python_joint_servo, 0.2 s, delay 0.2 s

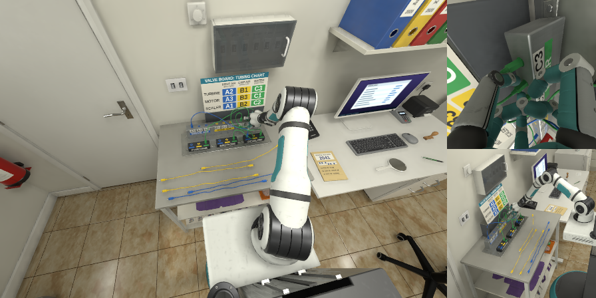R joints 21 58 86 -77 -28 -55, 796 -168 949, 73 19 -65, -41 89 -19, 26, tips 0 -16 145, 26 -8 108, 16 21 108, -12 16 146, 20 7 93. Torso joints 795. Base. Camera 16 171 1732, 58 -12 -81, -20 -98 0
arm.servo_j([0.375, 1.010, 1.496, -1.339, -0.480, -0.960])
arm.gripper.move(0.026)
arm.move_thumb(0.000, -0.016, 0.145)
arm.move_index(0.026, -0.008, 0.108)
arm.move_middle(0.016, 0.021, 0.108)
arm.move_ring(-0.012, 0.016, 0.146)
arm.move_little(0.020, 0.007, 0.093)
torso.move(0.795)
base.move(0.000, 0.000, 0.000)

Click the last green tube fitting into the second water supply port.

arm.servo_j([0.386, 0.944, 1.561, -1.395, -0.459, -0.966])
arm.gripper.move(0.024)
arm.move_thumb(0.000, -0.014, 0.143)
arm.move_index(0.026, -0.008, 0.109)
arm.move_middle(0.016, 0.022, 0.108)
arm.move_ring(-0.011, 0.017, 0.146)
arm.move_little(0.020, 0.007, 0.094)
